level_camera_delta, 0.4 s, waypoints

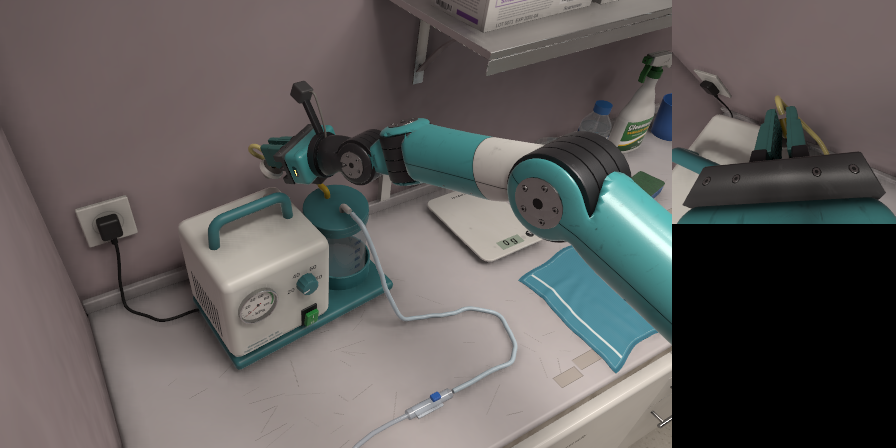R -94 519 759, -77 34 54, 54 -10 83, 10. Camera 818, 1 67 75, 100 -2 0

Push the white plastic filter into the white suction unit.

R482509480493503460490
